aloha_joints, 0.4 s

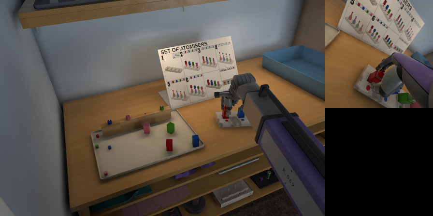R joints 35 94 103 -5 -57 7, 617 -404 863, 0 -1 -100, 75 -66 1, 37, tips 14 22 122, 23 74 123, 7 74 123, -8 30 71, -17 31 62. Torso joints 522. Base. Camera 170 331 1466, 63 -52 -57, -66 -75 -5
[0.619, 1.641, 0.103, -0.088, -0.991, 0.126, 0.40, 0.014, 0.022, 0.122, 0.023, 0.074, 0.123, 0.007, 0.074, 0.123, -0.008, 0.030, 0.071, -0.017, 0.031, 0.062, 0.522, 0.000, 0.000, 0.000]

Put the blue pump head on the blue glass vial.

[0.620, 1.667, 0.104, -0.087, -1.017, 0.123, 0.40, 0.015, 0.021, 0.122, 0.023, 0.073, 0.123, 0.007, 0.074, 0.123, -0.009, 0.031, 0.078, -0.018, 0.032, 0.069, 0.522, 0.000, 0.000, 0.000]
